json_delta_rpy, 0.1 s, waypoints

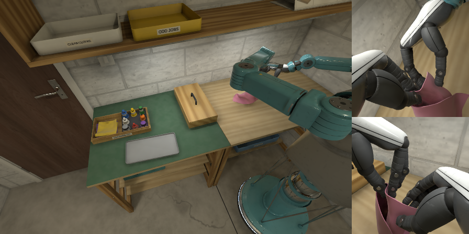R 559 -31 978, -16 66 -73, 97 23 0, 19, tips 15 30 124, 21 64 126, 4 65 126. L 564 7 1003, -5 -7 -100, -77 64 0, 0, tips 14 -39 125, 21 -48 125, 5 -47 126. Base. Camera -118 705 1609, 65 -13 -75, -26 -96 -6

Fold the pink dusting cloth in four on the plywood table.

{"right": {"position": {"x": 0.5, "y": 0.3, "z": -0.2}, "grip": 0.14, "thumb": {"thumb_x": -0.4, "thumb_y": 3.6, "thumb_z": 0.0}, "index": {"index_x": 0.0, "index_y": -4.2, "index_z": 0.1}, "middle": {"middle_x": -0.2, "middle_y": -4.4, "middle_z": 0.0}}, "left": {"position": {"x": -1.1, "y": -0.9, "z": -0.4}, "thumb": {"thumb_x": 3.5, "thumb_y": -27.2, "thumb_z": -11.5}, "index": {"index_x": -1.7, "index_y": 17.1, "index_z": -7.7}, "middle": {"middle_x": 0.2, "middle_y": 8.5, "middle_z": -4.7}}, "base": {"forward": 0.0, "left": -0.4, "turn_left": 0.0}}
